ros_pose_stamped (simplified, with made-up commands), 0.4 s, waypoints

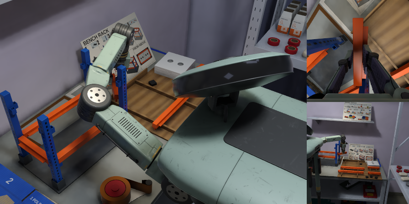R 751 -312 195, 22 3 -98, -67 -72 -17, 22. Base. Camera -40 584 1043, 43 -65 -63, -83 -56 2
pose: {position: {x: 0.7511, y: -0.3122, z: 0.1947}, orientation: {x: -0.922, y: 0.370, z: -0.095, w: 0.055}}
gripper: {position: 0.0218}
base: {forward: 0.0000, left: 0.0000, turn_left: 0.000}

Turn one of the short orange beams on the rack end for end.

pose: {position: {x: 0.7517, y: -0.3198, z: 0.1954}, orientation: {x: -0.830, y: 0.548, z: -0.076, w: 0.067}}
gripper: {position: 0.0121}
base: {forward: -0.0001, left: 0.0000, turn_left: 0.000}
